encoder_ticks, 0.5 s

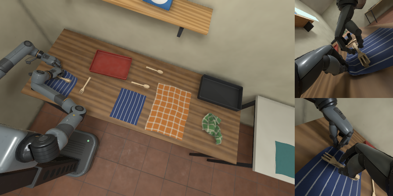R joints 45 8 -65 84 7 -87 81, 559 103 40, 0 0 -100, 99 -12 0, 20, tips 17 28 124, 25 65 125, 6 65 125, -13 40 64. L joints 50 33 -35 49 112 -79 -89, 632 143 30, -1 -38 -92, 3 92 -38, 0, tips 16 -41 124, 24 -48 124, 6 -45 124, -14 -43 56. Torso joints 707. Base. Camera 168 -585 1146, 35 -2 -94, 24 -96 11
2558,2143,1312,3008,2128,1063,2972,20,17,28,124,25,65,125,6,65,125,-13,40,64,2613,2429,1651,2604,3326,1153,1036,0,16,-41,124,24,-48,124,6,-45,124,-14,-43,56,707,0,0,2048

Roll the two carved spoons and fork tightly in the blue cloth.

2562,2146,1322,3024,2132,1047,2965,20,17,28,124,26,65,125,6,65,125,-13,40,66,2613,2429,1652,2605,3326,1153,1036,0,20,-67,112,23,-34,118,6,-35,117,-13,-42,57,707,0,0,2048
